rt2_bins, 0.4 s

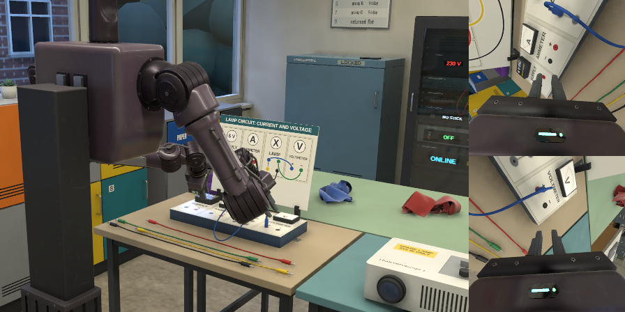R 537 -206 980, 51 -26 -82, 75 -33 57, 19. L 555 69 979, 56 22 -80, -77 -23 -60, 19. Base. Camera -906 -1023 1546, 81 54 -23, 56 -83 2

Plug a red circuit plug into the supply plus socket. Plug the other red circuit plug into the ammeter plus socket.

0 104 99 109 90 191 129 202 101 193 109 173 195 129 204 128 128 128
